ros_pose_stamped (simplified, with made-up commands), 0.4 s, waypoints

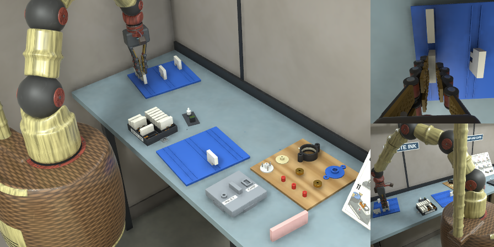R 630 278 70, 1 1 -100, 93 -38 0, 11. Base. Camera -620 -1279 1171, 56 60 -57, 68 -73 -9
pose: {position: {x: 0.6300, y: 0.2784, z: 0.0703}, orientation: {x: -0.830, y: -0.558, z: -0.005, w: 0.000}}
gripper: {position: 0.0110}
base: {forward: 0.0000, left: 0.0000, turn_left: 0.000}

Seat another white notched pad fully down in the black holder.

pose: {position: {x: 0.6087, y: 0.2410, z: 0.1292}, orientation: {x: -0.889, y: -0.459, z: -0.003, w: -0.002}}
gripper: {position: 0.0072}
base: {forward: -0.0001, left: 0.0001, turn_left: 0.000}
